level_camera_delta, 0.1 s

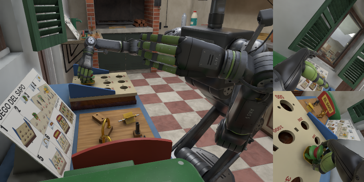R -300 413 1077, -28 96 -4, 22 2 -97, 45, tips 16 16 124, 22 75 126, 4 78 125, -12 69 122, -28 71 109. L 60 88 452, -63 5 78, 75 29 59, 96, tips 15 12 123, 21 -106 124, 4 -106 125, -13 -107 122, -28 -104 102. Base. Camera 518, 0 41 91, 100 -1 0

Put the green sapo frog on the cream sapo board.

R500498501500500500485t502531492i499481496m500488497r500500500l500500500 L500500500500500500500 B500500500
